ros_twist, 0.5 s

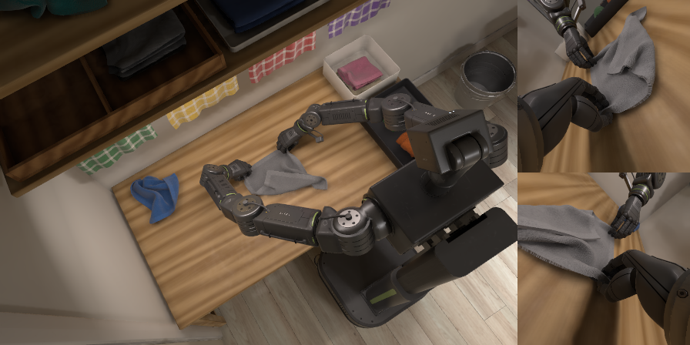R 531 124 812, 1 7 -100, 17 98 7, 2, tips 15 40 98, 17 54 104, 3 55 104, -10 54 102, -23 56 92. L 528 331 813, 1 -7 -100, -13 99 -7, 13, tips 14 -32 101, 17 -56 104, 3 -58 104, -10 -57 103, -23 -59 92. Base. Camera -59 452 2288, 36 -11 -93, -52 -85 -10

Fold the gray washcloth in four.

right_twist: {linear: {x: 0.003, y: 0.014, z: 0.001}, angular: {x: 0.00, y: 0.00, z: 0.00}}
right_gripper: {position: 0.000}
right_thumb: {thumb_x: 0.003, thumb_y: 0.017, thumb_z: -0.010}
right_index: {index_x: -0.002, index_y: -0.013, index_z: -0.003}
right_middle: {middle_x: 0.000, middle_y: -0.009, middle_z: -0.002}
right_ring: {ring_x: 0.000, ring_y: -0.007, ring_z: 0.000}
right_little: {little_x: 0.000, little_y: -0.008, little_z: 0.000}
left_twist: {linear: {x: 0.001, y: -0.012, z: 0.000}, angular: {x: 0.00, y: 0.00, z: 0.00}}
left_gripper: {position: 0.000}
left_thumb: {thumb_x: 0.001, thumb_y: -0.009, thumb_z: -0.001}
left_index: {index_x: 0.001, index_y: 0.011, index_z: 0.000}
left_middle: {middle_x: 0.000, middle_y: 0.010, middle_z: 0.000}
left_ring: {ring_x: 0.000, ring_y: 0.010, ring_z: 0.000}
left_little: {little_x: -0.001, little_y: 0.010, little_z: 0.000}
cmd_vel: {linear: {x: 0.000, y: 0.000}, angular: {z: 0.000}}
